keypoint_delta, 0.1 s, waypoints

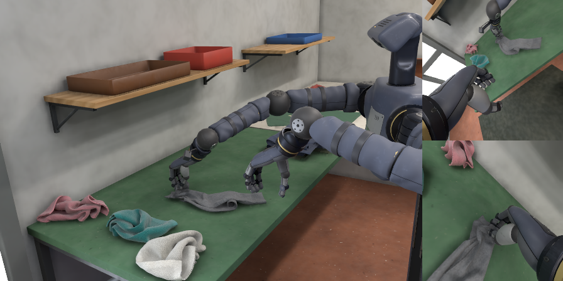R -143 611 1305, -5 100 2, -88 -5 47, 0, tips 16 47 121, 21 62 126, 3 56 125, -13 52 122, -28 54 110. L 127 454 933, 0 100 0, 77 0 -64, 52, tips 15 -13 124, 21 -80 125, 4 -80 125, -13 -81 122, -27 -83 109. Base. Camera 647, -2 32 95, 100 5 0

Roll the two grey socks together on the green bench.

R498495502500500500499500499t499488502i500500499m501507500r501508500l499510500 L501500501496500501503500495t500500500i500500500m500501500r500500500l500500500 B500500500
